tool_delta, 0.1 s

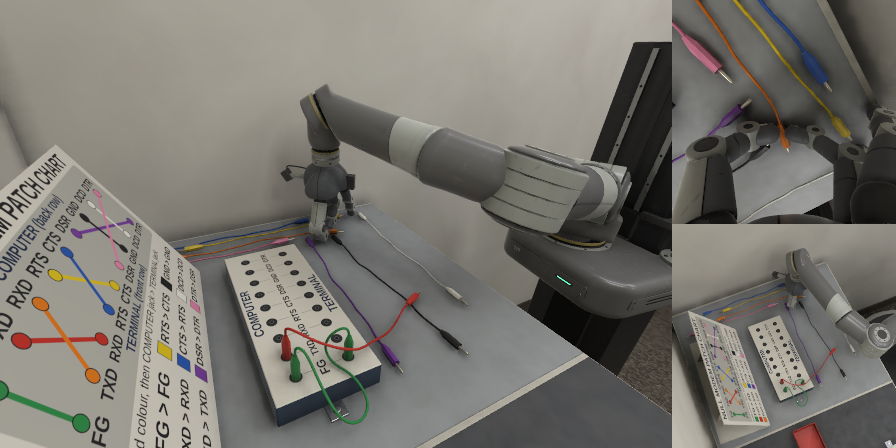R -16 387 704, 2 100 5, 29 -6 95, 5, tips 0 -18 157, 30 111 167, 0 11 160, -30 111 167. Base. Camera 1213, 1 46 89, 100 -1 0

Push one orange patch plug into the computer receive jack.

R498500496500500500495t500502499i500500500m500497498r500501500 B500500500
